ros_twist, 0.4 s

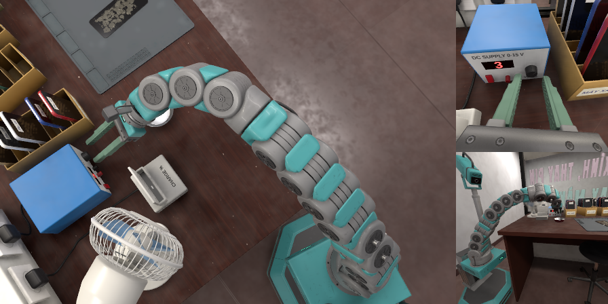R 600 495 798, -4 83 -55, 100 1 -6, 35. Camera 295 320 1694, 18 -10 -98, -44 -90 1

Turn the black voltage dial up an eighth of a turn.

twist: {linear: {x: 0.007, y: -0.111, z: 0.097}, angular: {x: -0.03, y: -0.02, z: 0.01}}
gripper: {position: 0.050}
